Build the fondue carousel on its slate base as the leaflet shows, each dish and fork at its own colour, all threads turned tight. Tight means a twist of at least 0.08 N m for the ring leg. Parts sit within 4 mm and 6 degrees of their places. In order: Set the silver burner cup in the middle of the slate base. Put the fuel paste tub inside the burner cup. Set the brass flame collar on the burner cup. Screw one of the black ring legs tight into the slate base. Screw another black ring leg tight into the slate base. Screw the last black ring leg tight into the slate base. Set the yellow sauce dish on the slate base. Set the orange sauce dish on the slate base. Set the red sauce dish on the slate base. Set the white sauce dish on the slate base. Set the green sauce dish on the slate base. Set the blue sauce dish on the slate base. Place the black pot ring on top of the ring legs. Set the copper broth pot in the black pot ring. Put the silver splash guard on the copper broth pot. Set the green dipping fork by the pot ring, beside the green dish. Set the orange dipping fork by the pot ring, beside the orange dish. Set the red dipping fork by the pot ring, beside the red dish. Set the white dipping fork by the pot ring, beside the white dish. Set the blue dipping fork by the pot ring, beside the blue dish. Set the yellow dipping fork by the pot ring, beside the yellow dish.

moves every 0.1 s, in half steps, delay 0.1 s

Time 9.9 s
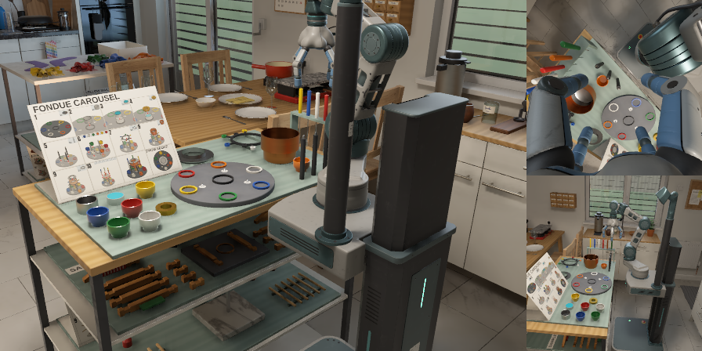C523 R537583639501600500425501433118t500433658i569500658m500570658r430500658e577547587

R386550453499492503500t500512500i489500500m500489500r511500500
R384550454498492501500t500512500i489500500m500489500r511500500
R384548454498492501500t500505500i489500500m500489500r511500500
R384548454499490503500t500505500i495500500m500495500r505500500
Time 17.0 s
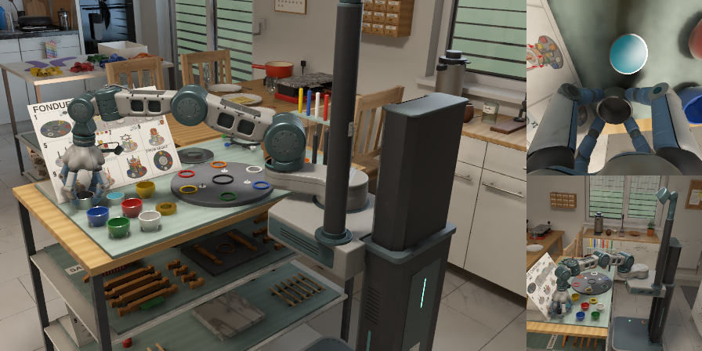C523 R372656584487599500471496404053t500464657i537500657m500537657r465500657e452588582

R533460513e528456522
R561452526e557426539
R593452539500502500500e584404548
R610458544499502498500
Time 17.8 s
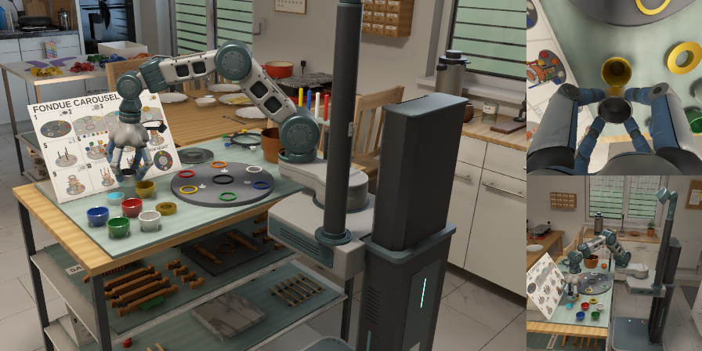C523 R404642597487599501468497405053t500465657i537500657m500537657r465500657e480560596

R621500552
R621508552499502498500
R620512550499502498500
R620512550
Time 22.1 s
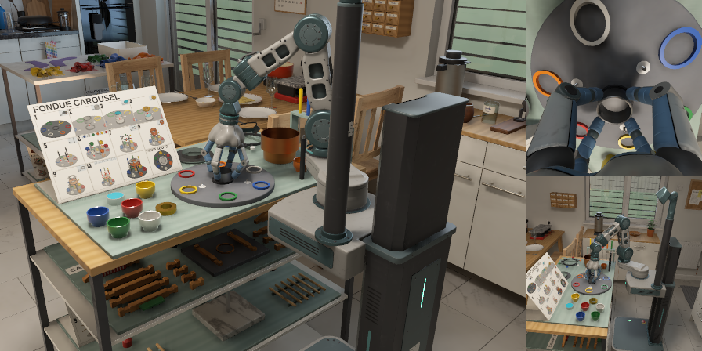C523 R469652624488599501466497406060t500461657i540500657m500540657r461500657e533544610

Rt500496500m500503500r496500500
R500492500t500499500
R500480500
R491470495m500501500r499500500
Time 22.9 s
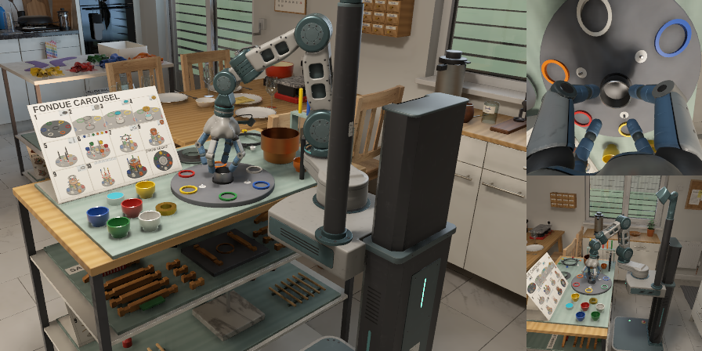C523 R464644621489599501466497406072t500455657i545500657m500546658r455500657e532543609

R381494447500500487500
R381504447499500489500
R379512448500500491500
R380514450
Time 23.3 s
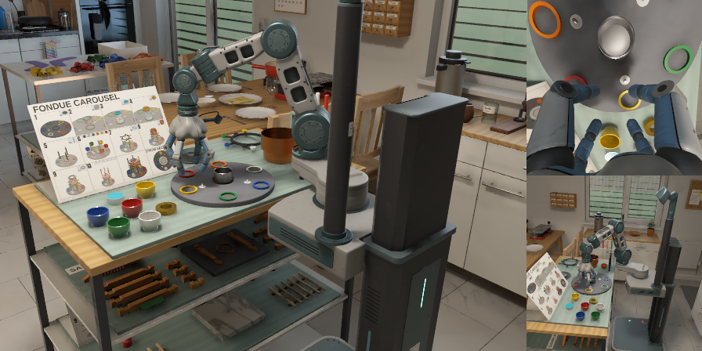C523 R441643611498600500466500406072t500455657i545500657m500546658r454500657e508548605

R379510448
R381504447
R379500448
R385504451
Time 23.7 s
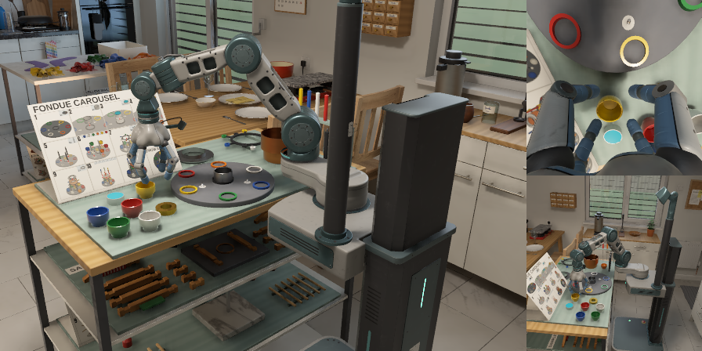C523 R416645600502600500465501406072t500455657i545500657m500546658r454500657e484557598

R398512456
R423522466
R453528481
R476524492
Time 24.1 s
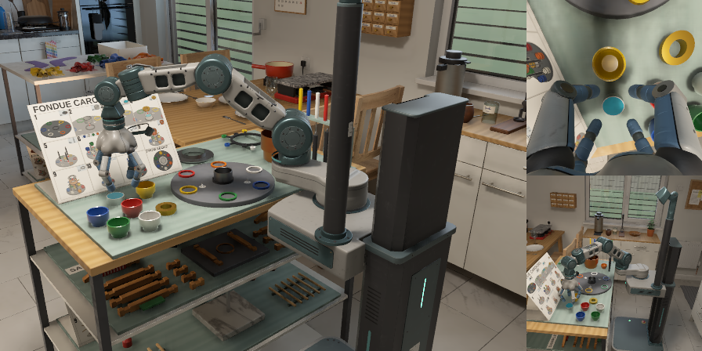C523 R395647591502600500466501406072t500455657i545500657m500546658r454500657e466570590

R491516500
R498508501
hold
R500500500
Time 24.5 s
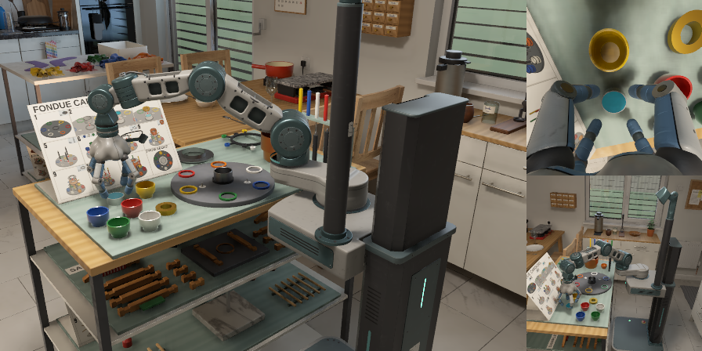C523 R392651590501600500465501406072t500455657i545500657m500546658r454500657e463573589

hold
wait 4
R500510500
R500522500498500501500t500506500i495500500m500494500r506500500e500512509
R500528500t500512500i489500500m500488500r512500500
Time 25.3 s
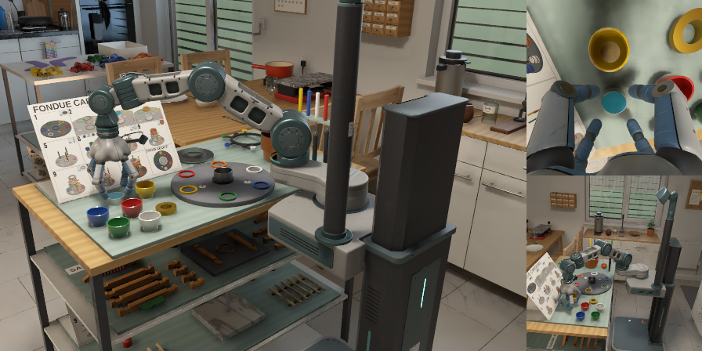C523 R392653590500600500466500406072t500455657i545500657m500546658r454500657e463573589

R501526502t500512500i489500500m500488500r512500500
R500516500t500512500i489500500m500488500r512500500
R500506500t500512500i489500500m500488500r512500500
Rt500503500i489500500m500494500r512500500
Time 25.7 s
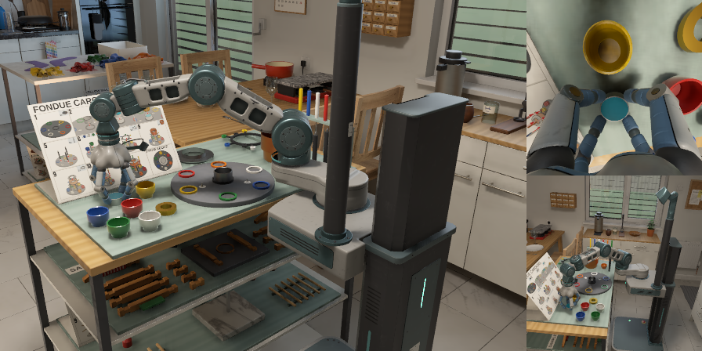C523 R392657590500600500466500406047t500468658i534500657m500534658r467500658e463576590

Rt500502498i498500499m500495498r503500498
Rt500505496i493500496m500490495r508500495
Rt500509496i489500494m500486493r512500493
Ri488500495m500486494r513500494
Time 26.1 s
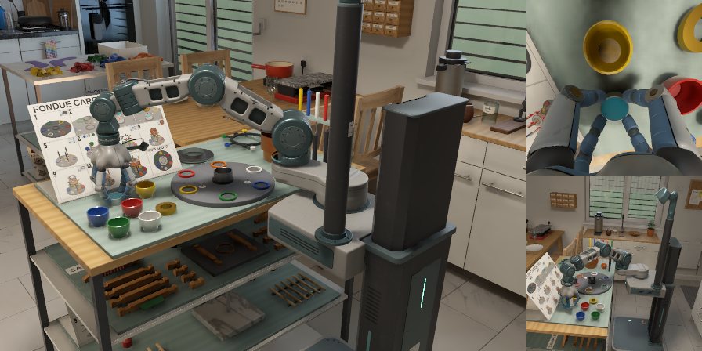C523 R392657590500600500466500406046t500469657i533500657m500533658r468500658e463575590

R500500500r512500496
Rr512500496
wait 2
R500488500
R505472502
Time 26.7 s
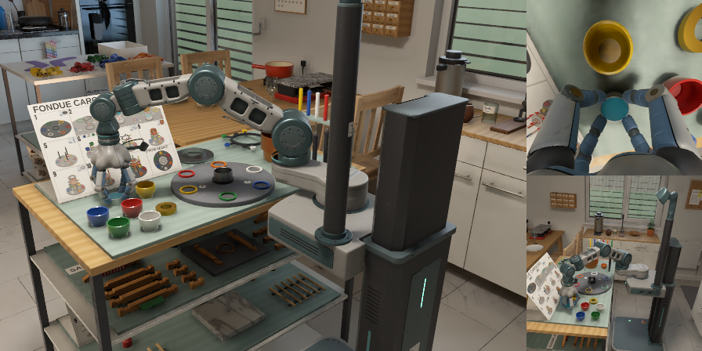C523 R392657590500600500465500406045t500469657i532500657m500533657r468500657e463576590

R524450508
R548438517
R575434530
R597442539
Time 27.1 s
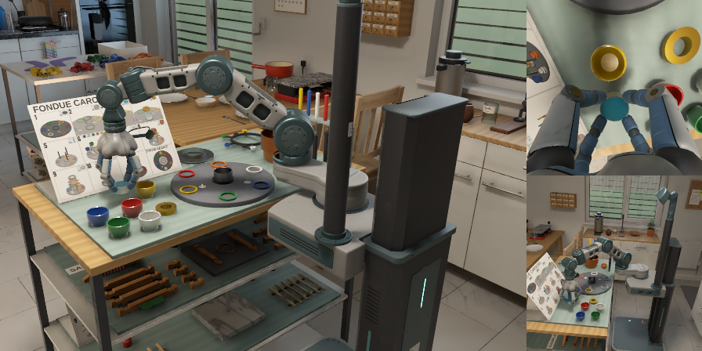C523 R399647592500600500465500406045t500469657i532500657m500533657r468500657e468569592

R610462549
R617482552
R618492554
R618492556
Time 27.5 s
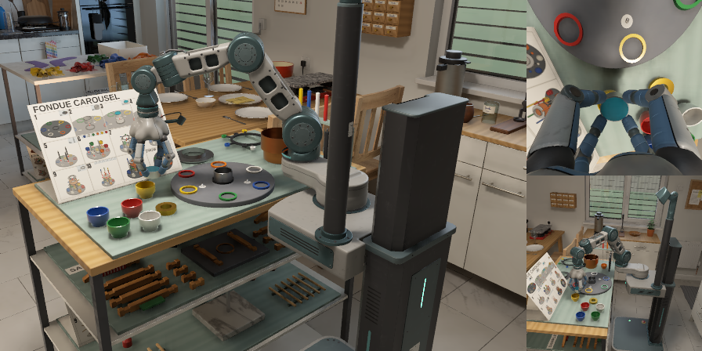C523 R421640602499600500465500406045t500469657i532500657m500533657r468500657e488555599

R618490556
R618490554
R618490551
R616494550
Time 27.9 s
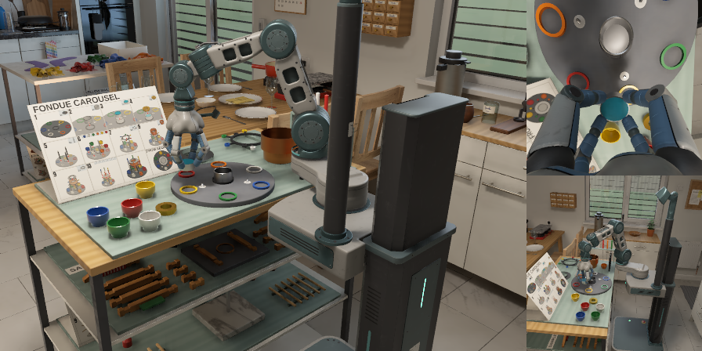C523 R445638614499600500466499406045t500469657i532500657m500533657r468500657e510547605

R605504547
R588514539
R561520526
R536522514
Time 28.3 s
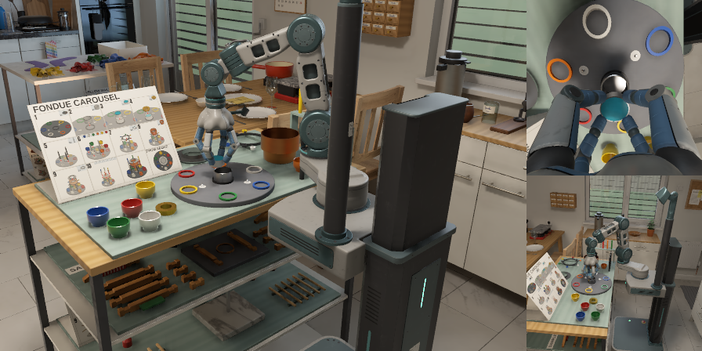C523 R466640623499600500465499406045t500469657i532500657m500533657r468500657e529544608

R514520506
R504514503
hold
hold
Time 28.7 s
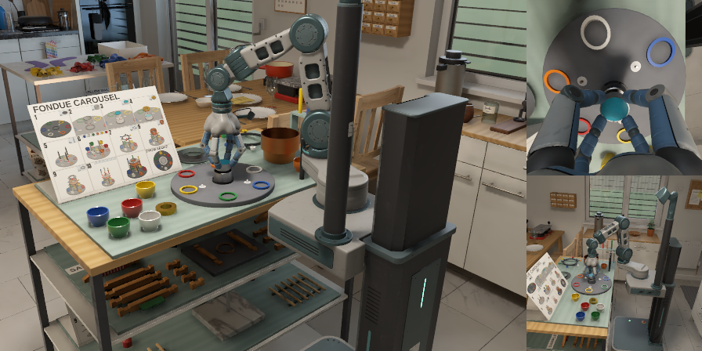C523 R469643624500600500466500406045t500469657i532500657m500533657r468500657e531544609

hold
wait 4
R500506500
R503514501
R503518501
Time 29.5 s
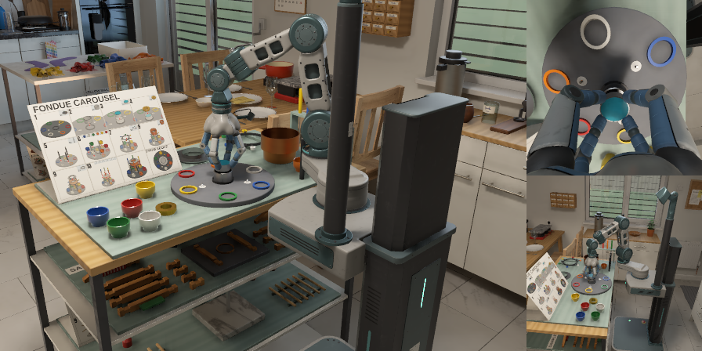C523 R469644624500600500466500406045t500469657i532500657m500533657r468500657e531544609

R502518499
R499514498
R500508500
hold
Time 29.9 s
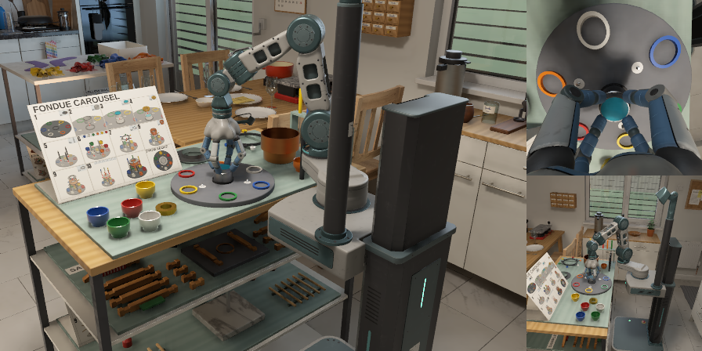C523 R469647624500600500466500406045t500469657i532500657m500533657r468500657e529544610

R500500500
hold
hold
hold
Rt500506499i491500497m500490497r509500497
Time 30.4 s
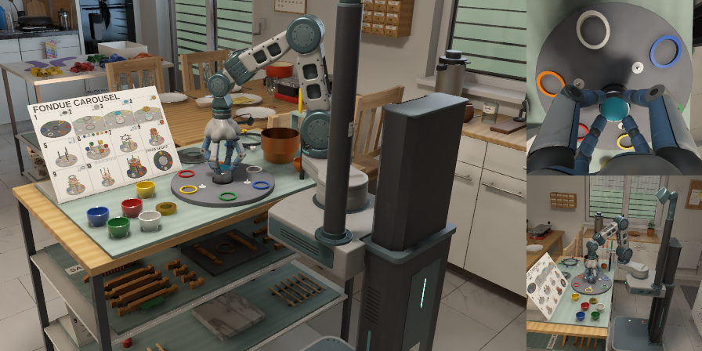C523 R469648624500600500465500406045t500469657i532500657m500533657r468500657e529544610

R500498500t500502499i497500499m500497499r503500499
Rt500499500i501500500m500501500r499500500
Rt500497500i503500500m500503500r497500500
Rt500495500i505500500m500505500r495500500
Rt500492500i507500500m500507500r493500500
